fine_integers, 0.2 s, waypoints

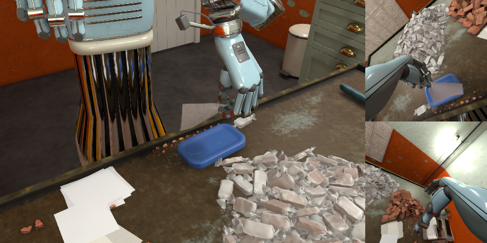R 488 -108 441, 0 0 -100, 98 -18 0, 108, tips 16 23 126, 25 155 127, 7 155 127, -11 156 122, -28 156 103. L 357 188 147, -45 -17 -88, -82 -30 48, 0, tips 16 -81 126, 25 -92 128, 7 -91 128, -11 -90 122, -28 -93 106. Camera 958 -135 590, -76 28 -58, 34 94 0
48782,-10833,44063,-24094,-20159,-14,10800,1608,2282,12634,2491,15524,12731,654,15511,12730,-1140,15582,12246,-2800,15589,10297,35662,18846,14713,22186,-15454,-3852,0,1583,-8129,12574,2527,-9176,12762,660,-9134,12766,-1125,-9018,12250,-2791,-9316,10634

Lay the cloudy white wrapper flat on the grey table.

48817,-10854,44032,-24086,-20154,-11,10800,1608,2282,12634,2492,15526,12730,655,15507,12731,-1141,15580,12247,-2801,15590,10296,37454,15240,15184,22261,-15479,-3893,0,1698,-9024,12203,2357,-8592,12577,624,-8839,12650,-1126,-9012,12255,-2779,-9303,10628
